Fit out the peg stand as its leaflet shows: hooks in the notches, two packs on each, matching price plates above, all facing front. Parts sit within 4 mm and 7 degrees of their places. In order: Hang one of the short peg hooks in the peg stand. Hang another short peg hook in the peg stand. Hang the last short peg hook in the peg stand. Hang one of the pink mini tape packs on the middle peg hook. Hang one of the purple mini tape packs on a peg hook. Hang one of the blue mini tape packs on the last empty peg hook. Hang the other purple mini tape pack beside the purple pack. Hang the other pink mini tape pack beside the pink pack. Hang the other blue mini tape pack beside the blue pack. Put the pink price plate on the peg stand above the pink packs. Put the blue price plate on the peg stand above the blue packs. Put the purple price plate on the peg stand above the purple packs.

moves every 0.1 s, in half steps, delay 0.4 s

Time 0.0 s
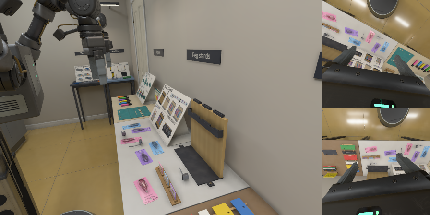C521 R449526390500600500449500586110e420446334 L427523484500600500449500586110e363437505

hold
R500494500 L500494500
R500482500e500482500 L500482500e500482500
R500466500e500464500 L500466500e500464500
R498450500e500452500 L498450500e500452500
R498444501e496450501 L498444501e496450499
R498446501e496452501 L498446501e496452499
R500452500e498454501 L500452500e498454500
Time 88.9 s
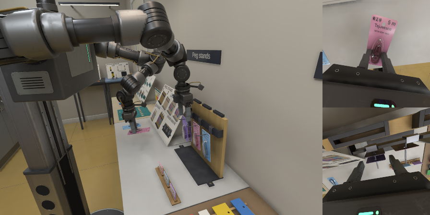C521 R525583441505600501528500404072e495487392 L460613468516599498491499400032e492524508

R506384492505568538500e482442508 L583412446481560474500e475486639
R509390476511568536500e495450476 L583408448477560475500e457498661
R509398462515568534500e507456438 L583406448476560477500
R509412444519568534500e520468384 L581404448474556479500
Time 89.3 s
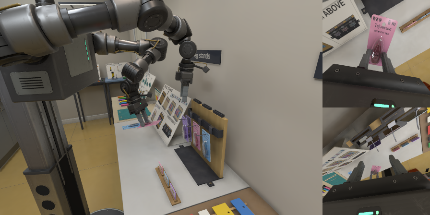C521 R524558442487599502492501400072e492475395 L477597455531593483452500412032e497506503

R508426426523570533500e525482339 L581404448472554481500
R500456410525568529500e525520286 L579412448474548485500
R490486404527566525500e511564262 L575422450478542490500
R478524408530562521500 L563446455484530494500
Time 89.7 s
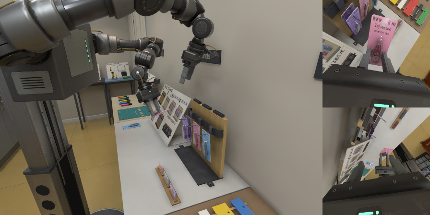C521 R525537437468593520448501415072e491464391 L494579445533584457421500439032e491503529

R468554421530558517500 L547470463490518498500
R465562453522544510500 L524490479
R472552485514526504500
R482530508506510502500
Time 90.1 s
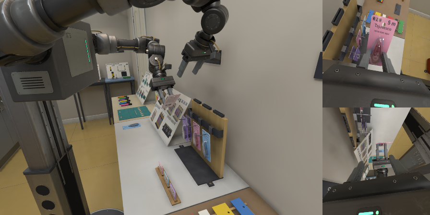C521 R525530421469581550415500447072e495467352 L509562435523573436406500467032e486501541

hold
R500502506 L500500506498500500500
hold
hold
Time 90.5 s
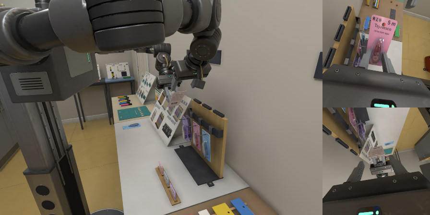C521 R519541412480571567404500471072e489489321 L513560430520571433404500472032e487500538

L500500496
hold
hold
hold
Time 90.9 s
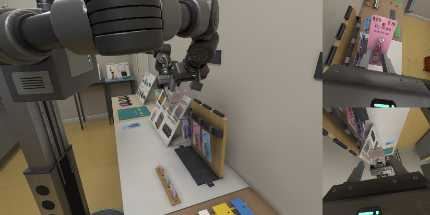C521 R519542413479571568404500471072e488491320 L513560431520570432404500472032e487501539

hold
R496516514500500500495
R491530530
R487538538
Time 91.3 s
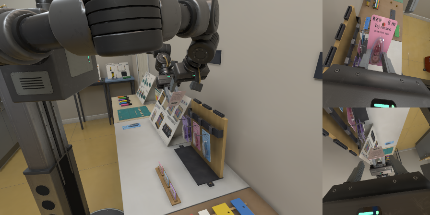C521 R518542413479571568404500471072e488491320 L513560431520570432404500472032e487501539

R489532536500500500496
R494520522
R496508510500500500496
hold
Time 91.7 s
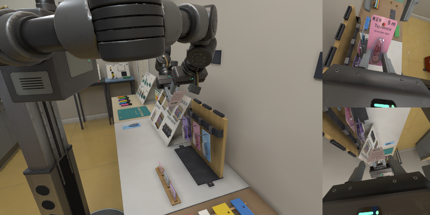C521 R517545417479571568404500471067e489493322 L513560431520571432404500472032e487501539

R500500498500500500496
R500500498
R500500500500500500496
hold
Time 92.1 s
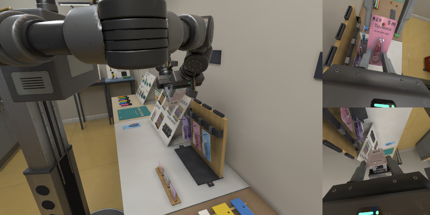C521 R516549421479571568404500471059e491496324 L513560431520570432404500472032e487501539

R500500500500500498496 L498500502500500500519
hold
hold
hold
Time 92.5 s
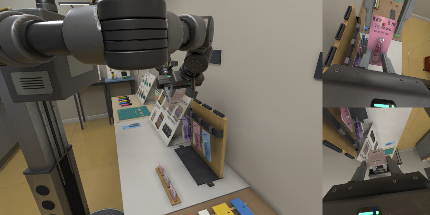C521 R516549420479571568404500471057e491496324 L513560431520571432404500472032e487501539

hold
hold
hold
hold
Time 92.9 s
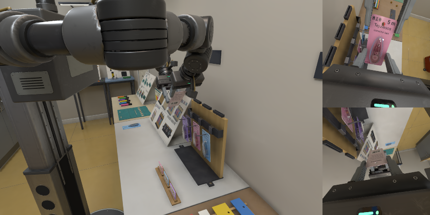C521 R516549420480571568404500471057e490497324 L513560431520571432404500472051e487501539

L496492512
L489478534502498500500
R500500494496494500500 L481476570506488502500
R502504482492484498500 L468492603512474504500
R505514474486468494500 L459520625518460508500
R505530468480452490500 L457546631522448512500e461482553
R505542472476440485500 L457566627524442517500e475486535
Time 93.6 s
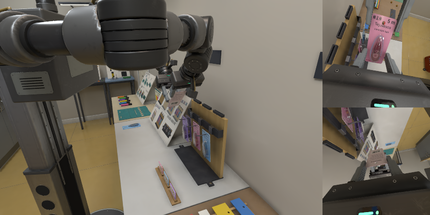C521 R517549420480571568404500471057e490496324 L512558434520571432404500471051e486499541

R505550476476436483500 L457576623524438519500e488492518
R504552484476434479500 L453580621524436523500
R502552492479432476500 L447582617521434526500
R500548500483432474500 L442582615519434528500
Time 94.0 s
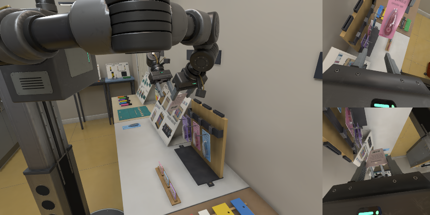C521 R517552416470577557412501452057e494490331 L505561456532579447414500448051e477495554

R498546506485432472500e500470590 L436580611515432530500
R500544512489432470500e496476576 L428578608513432532500
R500542516493434470500 L422576602509434532500
R504546520497434470500 L412574600505436532500e453528543
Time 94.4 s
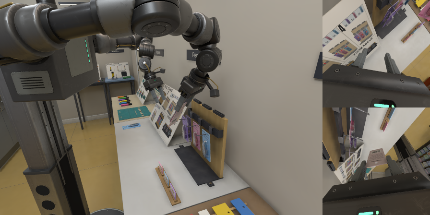C521 R518562412462588528442500419057e498481353 L497576480536590474444499417051e475495557

R508548520501436470500 L408566592501440530500e435528555
R510548518503444474500 L400560586497446528500e417524564
R510548514502458480500 L394558580495452524500
R510542510502474488500 L394558574496464516500
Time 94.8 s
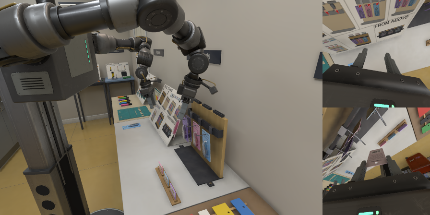C521 R518571414472596504485500401057e498477369 L483592502523597496487499401051e471500561

R508536506 L399560566498482508500
R508528500 L415560554
R504526500 L441556535
R504518500e502522502 L470540517
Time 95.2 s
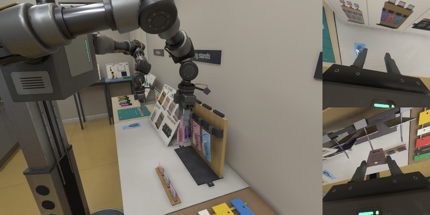C521 R520581418489599497524500403057e498478375 L464604520504600500526499403051e455505573

hold
hold
hold
hold
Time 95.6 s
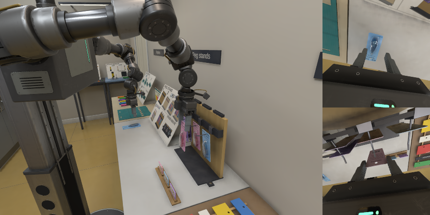C521 R521587419492600497529500404057e498483377 L447616531500600500534500406051e437510582

L498500500
hold
hold
hold
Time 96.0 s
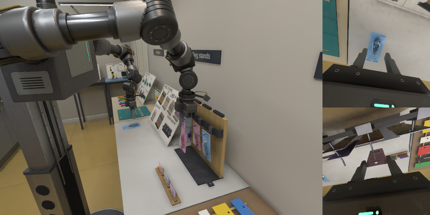C521 R522589419492600497529500404057e498485377 L445619532500600500533500406051e435511582

R506502500 L500526500
R510502502500498500500 L500554502502502500500
R514504504 L500570502
R514502506 L502568502500502500496e522536480
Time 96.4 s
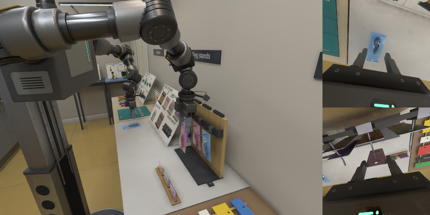C521 R521588419492600497529500404057e498484377 L445619532500600500533500406051e435511582

R516504504500500496500 L502554500e514530484
R518504504502500492500 L502538500500500500496e506524490
R522506506504500486500 L498518500500500500496
R526504509506500482500 L498506498500500500496
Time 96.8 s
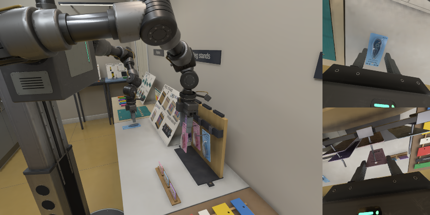C521 R523589419492600497529500404057e498485378 L445627532500600501533501405051e437516580

R526504509506500482500 L500500498500500500496
R524502507504500486500 L500500500500500500496
R514502504502500492500 L502500500500500500496
L500500500500500500496
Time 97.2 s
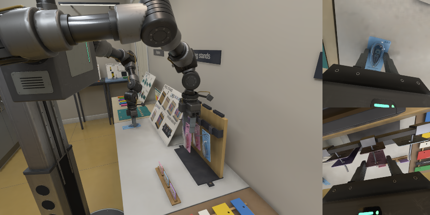C521 R527590420496600499529500404057e498486379 L446636532500600500532501405043e439521578

L500500500500500500496
L500500500500500500496
hold
L500500500500500500496
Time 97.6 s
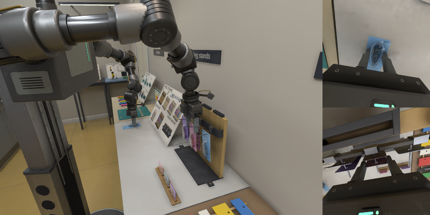C521 R531590422506600501529500404057e498486377 L445636532500600500532500405035e439521578

hold
R500500500500500500510 L502486494500500500505
L508464486
Re502508492 L519440468498496502500
L531422445498488506500
R498486496 L544416425496478512500
R494462494 L550418413494468516500
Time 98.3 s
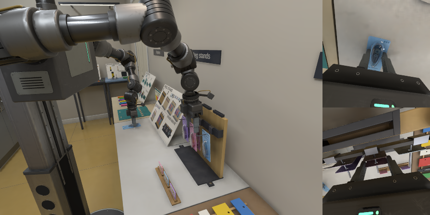C521 R531590422507600502529500404060e498486377 L446635532500600500532500405032e439521578

R492436486500512506504 L552422407492458520500
R488418478498530516500 L552424403490454522500e589464448
R491414472495548526500 L552424399486452522500e573460456
R495424468497558532500 L552426399482450520500e553464463
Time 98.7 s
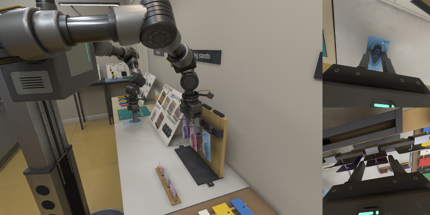C521 R531590422507600502529500404068e499487376 L451621522497600498539499408032e447517575

R499434468501566536500 L556428399480448518500e537470475
R503440470505568538500 L560430401478448516500e526476481
R503442474509568538500 L566430399476446515500e520480484
R501442476513566536500e501490468 L570430399474446513500e516486488
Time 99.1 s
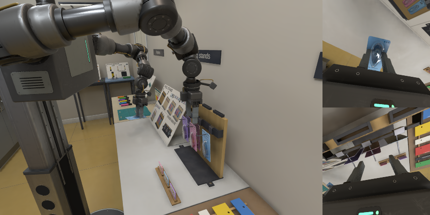C521 R529575418498600500512500401072e498478373 L461606504485598488565500424032e464510566

R498442478515566534500e499486442 L572430402474446509500e514492486
R498440480519566530500e498490414 L572432404474446507500e514496488
R490438484523566529500e493504378 L574432402472448503500
R484436488527566525500e483524350 L576434402474450501500
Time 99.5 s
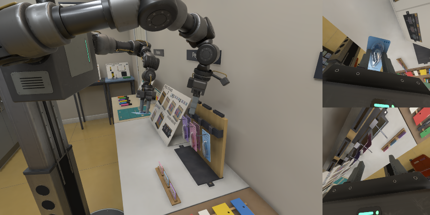C521 R530562412475596510467501406072e498476370 L473592484482593468588500452032e470505561

R472442495530564523500e472550333 L578434404474452499500
R458452505530562517500 L578436404476454497500
R454470517526550513500 L578440406478460496500
R459490527516530506500 L574446408482466496500
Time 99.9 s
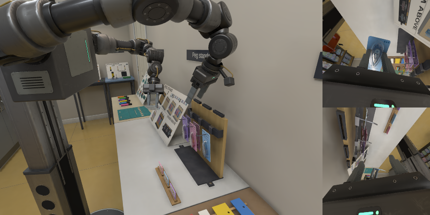C521 R529551409465587536428500431072e497475354 L487578464493584447599500487032e474503557

R471504527508514502500 L564460421488476496500
R486506520504504500500 L549480441
L531496465
L514500482
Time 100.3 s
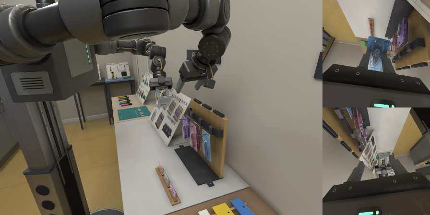C521 R522541409477573564406500466072e490487323 L503565444512575435598500518032e480504550

hold
hold
hold
hold
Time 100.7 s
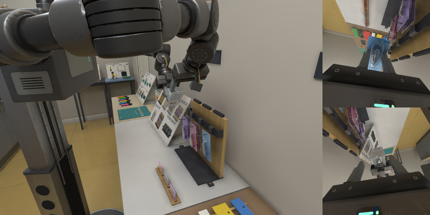C521 R519542413480571568404500472072e488492320 L513560432520571432596500528032e487504539

hold
hold
R500500500
R498502502500500500495
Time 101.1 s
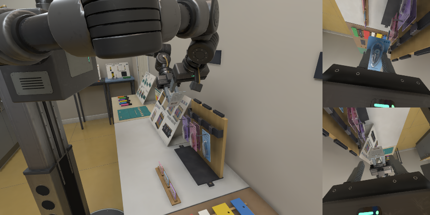C521 R518542413480571568404500471072e488492320 L513560431520571432596500528032e487504538

R496516516498500500500
R491532528496502500500
R491540536
R491536532498500500496
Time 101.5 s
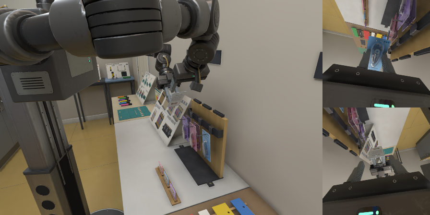C521 R519542413480571568404500471072e488492320 L513560431520571432596500528032e487504538

R494522520500500500500
R496508508500500500496
hold
R498498498500500498496
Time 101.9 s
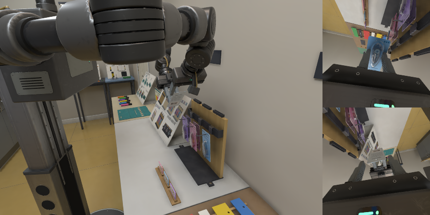C521 R517547417480572567404500472067e490495323 L513560431520571432596500528032e487504538

R500500500
R500500500500500500496
hold
R500500500500500500496
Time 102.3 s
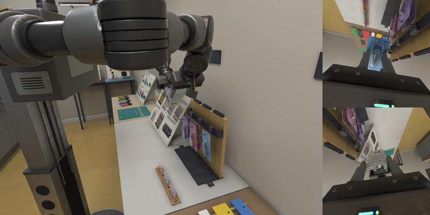C521 R517550420480572567404499472059e491497324 L513560431520571432596500528032e487504538

L498500500500500500519
hold
hold
hold
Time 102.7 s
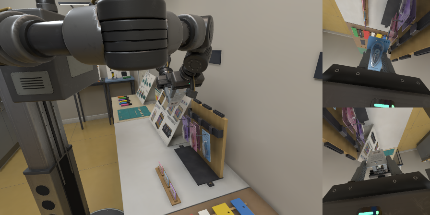C521 R517550420480572567404500472057e491497324 L513560431520571432596500528032e487504538

hold
hold
R500498500 L494488508e496486512
L483470524e489470524
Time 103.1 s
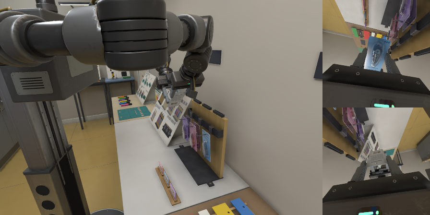C521 R517550420480572567404500472057e491497324 L513560431520571432596500528051e487504538

R500500494498494498500 L461456533504516502496
R500504480492484498500 L435454531514542504500
R505508466486468494500 L422460520520562502500
R509522454480452492500 L418476506524572501496
R511532450478440488500 L420492494526574499500
R511538450476434483500 L424502488526576495496e534440419
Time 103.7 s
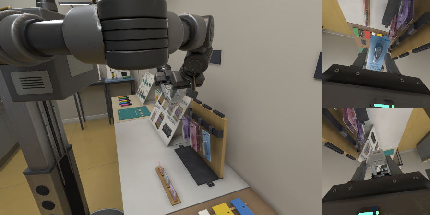C521 R517550419480572566404500471057e491496325 L510556435518572433597500526051e485500542

R511542456478432480500 L428510488526578493500
R511544462481432476500 L434518487524576489496
R511546466483432474500 L442524483520576486500
R511548470485432472500 L450532481518576484496
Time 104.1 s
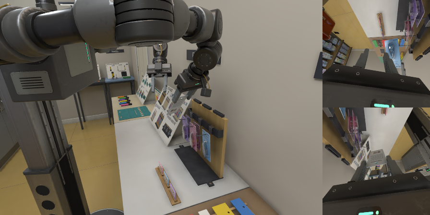C521 R518553411467580550417500444057e494487335 L494550437489581443598499481043e488488537

R513550476489432472500e501478550 L460536479516574482500
R514552480493432470500 L468540477514574478496
R516554482495434470500 L476544479511572476500
R516556486499434470500 L480548480509574474500
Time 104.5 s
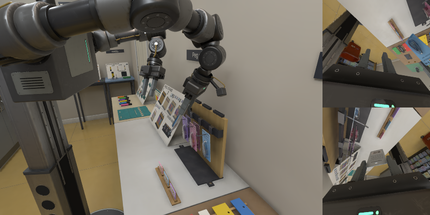C521 R520562403463590521451501413057e497478352 L481553435472590467575499434035e494479518

R518554492503442474500 L486548478505574474500e494494402
R518552496504456480500e504530492 L491550476501574474500e490496408
R516546498502474488500e506542492 L497554476499574474500
R512538500e504534498 L501556476495574476497
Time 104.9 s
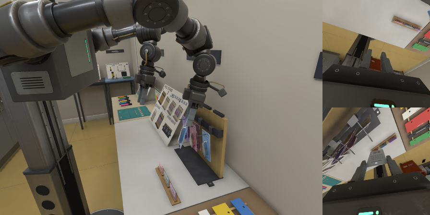C521 R523572399477597501496500400057e498476360 L475561431474596491533500405027e496475495

R508530502 L505558474491574476500
R504526504500500500500 L509558476488574478500
R502518504 L511560474484574478500
L511562472482574482500
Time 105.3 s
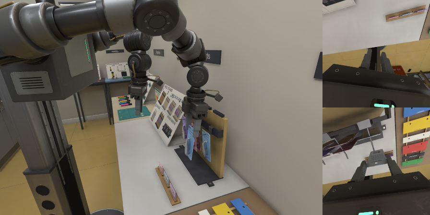C521 R526583398491600497528500404057e499481359 L473572426490600502482500402027e495475477

R500502500 L511566470480572484500
L511566470478568486500e511560524
L509562474482556490500
L504552478488536494500
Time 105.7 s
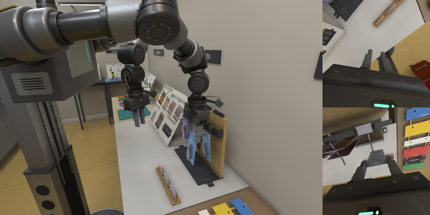C521 R528588398492600497529500404057e499485361 L474584421505600495435500424024e494481469

L500538486492518498500e502552518
L498518492e500532512
Le500514508
hold
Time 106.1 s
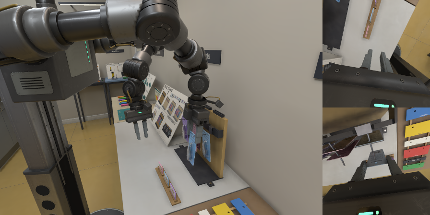C521 R528588398492600497529500404057e499485361 L476597415509597479408500461024e496493472

hold
R506500502502500496500
R512500506502502494500
R514500506
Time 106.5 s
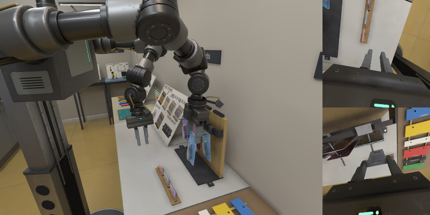C521 R528588398492600497529500404057e499485361 L476601413508597475405500469024e496499474

R514500506502500498500
R516502504502500496500
R520506506502500492500
R524506507504500486500
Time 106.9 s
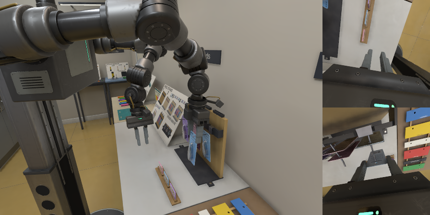C521 R529589399494600498529500404057e499485360 L476601413508597475405500468024e496499475

R526504509504500482500
R526502509506500482500
R522502508504500486500
R516502504
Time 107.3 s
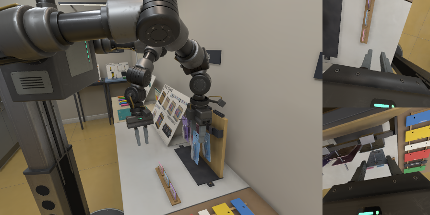C521 R532589400497600499528500404057e499486361 L476601413508597475405500468024e496499475

hold
hold
hold
R502502500500500500511 L522516500
